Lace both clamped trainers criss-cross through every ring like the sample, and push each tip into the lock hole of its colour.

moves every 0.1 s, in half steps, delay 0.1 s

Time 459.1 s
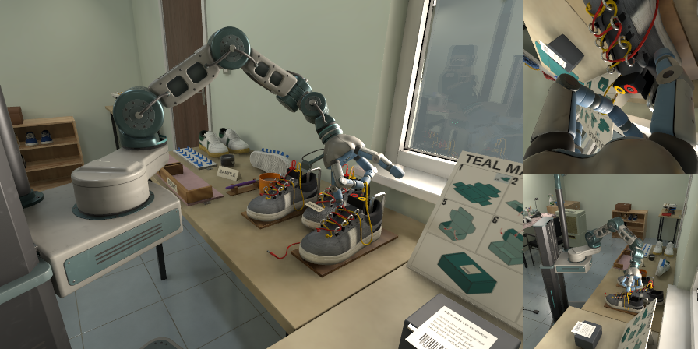C520 R561573415544570443579500561000t500491627i599500655m500508627r401500655e475491449

hold
hold
R500504500
R500506500
R503508500
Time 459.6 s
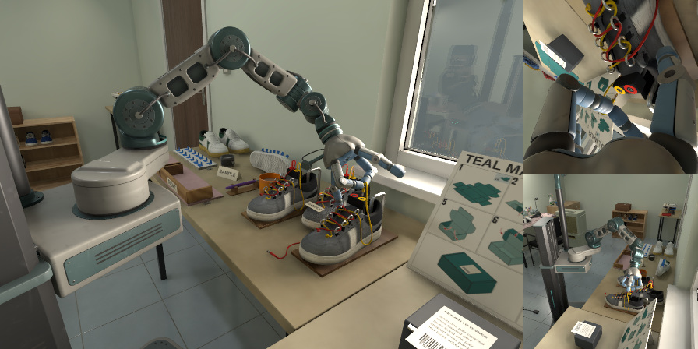C520 R561573415544570443579500561000t500491627i601500654m500508627r398500654e475491449

R503506500
R500506500
R500506500
R500506500
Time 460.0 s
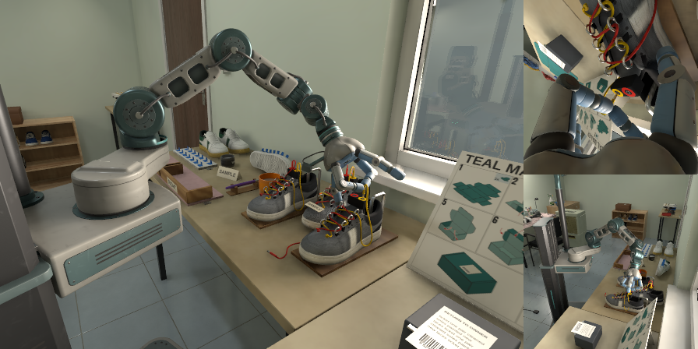C520 R561575415544570443579500561000t500491627i601500654m500508627r398500654e476492449

hold
hold
hold
hold
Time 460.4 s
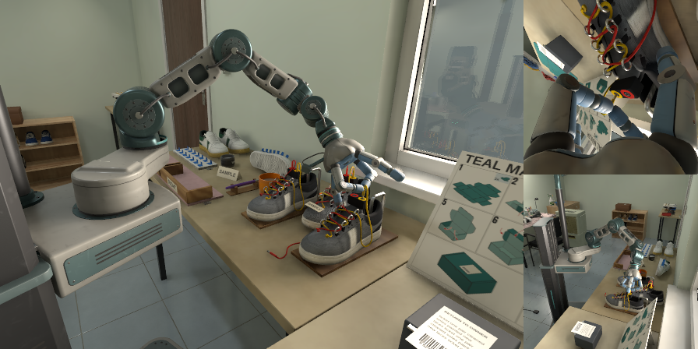C520 R561575416544570443579500561000t500491627i601500654m500508627r398500654e476492449

hold
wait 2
Rt500503498i502500499m500494495r498500499
Rt500505496i501500500m500492492r500500499
Ri498500501r501500500
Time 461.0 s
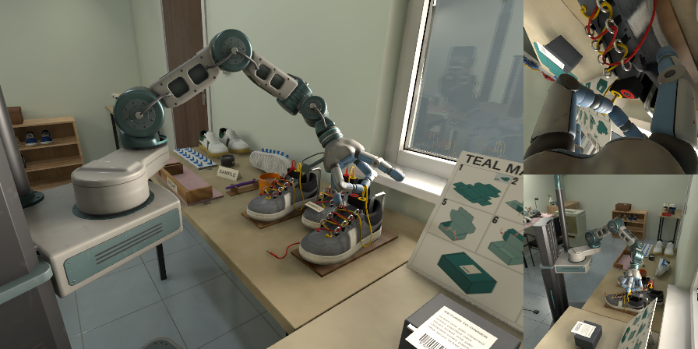C520 R561575416544570443579500561000t500491627i602500653m500508627r398500654e476492449

Rr503500501
Ri496500502r503500502
Rr503500502
hold
R500502500
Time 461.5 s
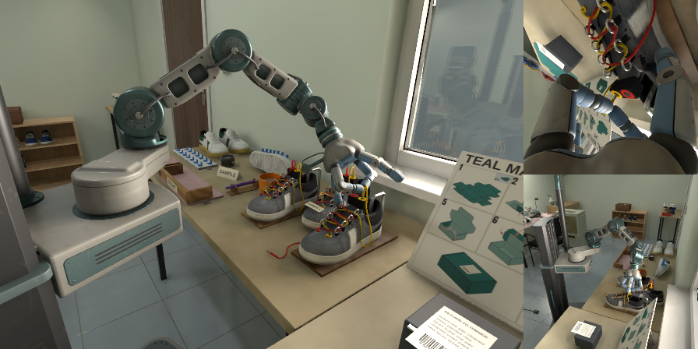C520 R561575415544570443579500561000t500491627i599500655m500508627r401500655e476492449

hold
R500504500
Rt500506495i499500500m500490490r501500500
R500504500t500507494m500489489
R498506501t500508493m500487487
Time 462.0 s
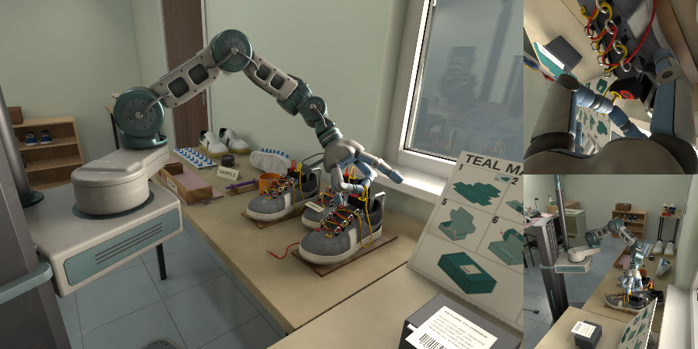C520 R561575416544570443579500561000t500491627i598500656m500508627r402500656e476492449

R498508501t500509492m500486485
Rt500510491m500484483
R500506500t500510490m500484482
hold
R500506500
